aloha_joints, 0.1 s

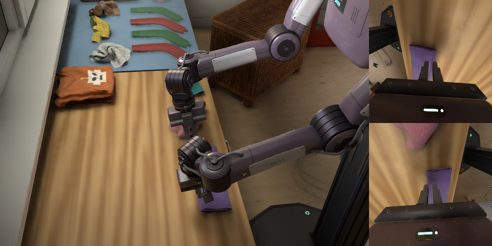R joints 20 -7 8 58 -62 -88 -32, 468 -101 832, -19 21 -96, -98 0 19, 10. L joints 21 -5 10 57 -65 -87 -31, 471 116 832, -18 -21 -96, 98 0 -19, 10. Torso joints 887. Base. Camera 645 842 1717, -12 -75 -65, -99 13 3
[0.358, -0.093, 0.168, 1.002, -1.126, -1.522, -0.538, 0.09, 0.346, -0.114, 0.143, 1.014, -1.080, -1.529, -0.551, 0.09, 0.887, 0.000, 0.000, 0.000]

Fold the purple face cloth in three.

[0.236, -0.057, 0.069, 1.198, -1.120, -1.427, -0.500, 0.09, 0.220, -0.073, 0.043, 1.214, -1.079, -1.430, -0.511, 0.09, 0.887, 0.000, 0.000, 0.000]
